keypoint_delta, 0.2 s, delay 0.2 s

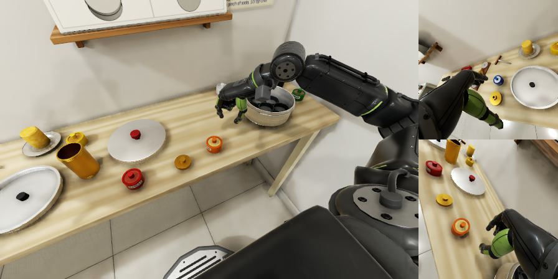R 61 354 402, -4 100 2, -89 -4 46, 21, tips 15 21 124, 15 71 125, 6 44 74, -10 40 66, -21 39 59. L -540 255 63, -2 100 2, 80 3 -60, 96, tips 15 12 123, 21 -106 124, 4 -106 125, -13 -107 122, -28 -104 102. Base. Camera 451, 0 75 66, 100 0 0

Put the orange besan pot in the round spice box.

R456517463496500505501500493t500502500i499501500m500500501r500501500l500500500 L500500500499501500499501501 B500500500
